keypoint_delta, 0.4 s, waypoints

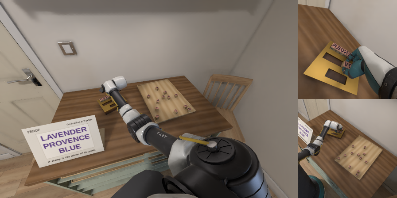R -259 572 596, -8 100 -4, -62 -2 78, 9, tips 16 29 124, 15 63 125, 7 45 62, -10 43 56, -22 42 51. Base. Head -40 42. Camera 1470, 1 69 72, 100 -2 0

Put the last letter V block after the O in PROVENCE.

R500500500504500495496500505t500496500i500504500m500500500r500500501l500500500 B500500500 E501500
